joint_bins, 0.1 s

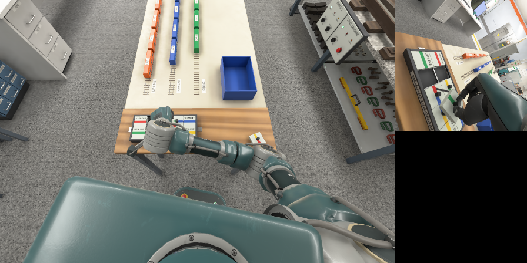R joints 34 4 -82 112 -5 -94 39, 365 180 105, 24 -20 -95, 76 64 6, 3, tips 15 32 124, 17 56 126, 6 44 71, -10 40 63, -21 39 57. Torso joints 758. Base. Head 11 66. Camera 111 10 676, 40 8 -91, 19 -98 0

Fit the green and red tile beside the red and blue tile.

133 110 121 105 129 118 150 0 128 128 128 128 128 128 128 128 128 128 128 128 128 128 128 128 128 128 128 128 128
